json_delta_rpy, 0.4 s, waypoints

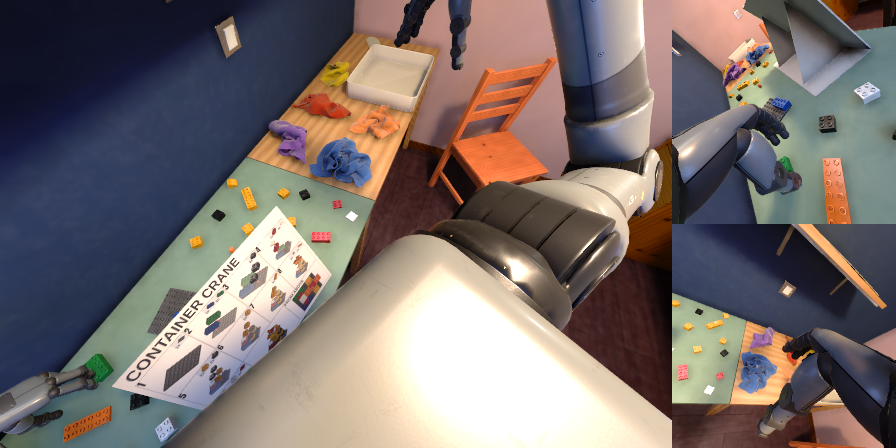R 355 -491 527, 0 0 -100, 100 0 0, 96, tips 17 -13 122, 29 106 123, 6 107 125, -18 107 121. L 437 427 89, -1 0 -100, -21 98 0, 55, tips 16 -11 123, 27 -82 125, 6 -83 124, -13 -41 66. Base. Camera 100 -45 738, 38 -34 -86, -66 -75 0

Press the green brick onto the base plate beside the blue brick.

{"right": {"position": {"x": 0.1, "y": -0.1, "z": -0.2}, "thumb": {"thumb_x": 0.0, "thumb_y": 0.1, "thumb_z": 0.0}}, "left": {"position": {"x": 64.5, "y": -15.2, "z": -15.1}, "rotation": {"roll": 0.2, "pitch": -0.4, "yaw": 0.0}, "grip": 0.58, "thumb": {"thumb_x": 0.1, "thumb_y": 0.3, "thumb_z": 0.0}, "index": {"index_x": -0.2, "index_y": -0.5, "index_z": 0.0}, "middle": {"middle_x": 0.0, "middle_y": -0.5, "middle_z": 0.0}, "ring": {"ring_x": -0.2, "ring_y": -0.2, "ring_z": -0.6}}}
